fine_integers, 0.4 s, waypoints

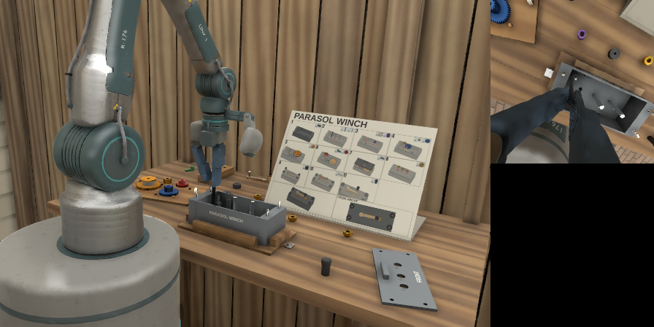R 365 50 119, 1 0 -100, 34 -94 0, 9. Base. Camera -350 -740 465, 70 67 -27, 70 -72 4
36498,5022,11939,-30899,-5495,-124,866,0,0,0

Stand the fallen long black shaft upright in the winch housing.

36212,3026,12697,-30248,-8487,-263,33,8,-4,1
